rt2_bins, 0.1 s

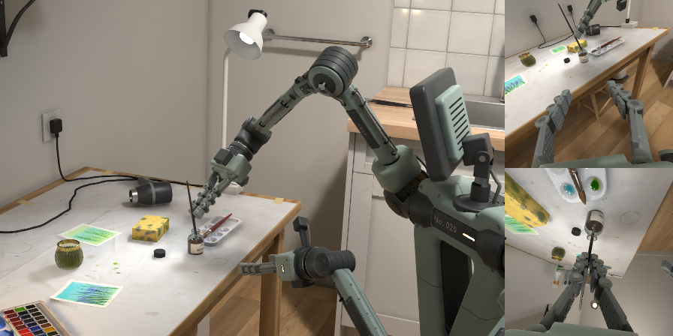R 502 -454 111, 70 26 -66, -35 94 0, 4. L 444 -223 61, 20 -91 -37, -98 -22 0, 70. Camera 1093 1135 752, -40 -87 -30, -91 41 3

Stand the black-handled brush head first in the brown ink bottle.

0 128 128 128 128 128 128 161 128 128 128 128 128 128 101
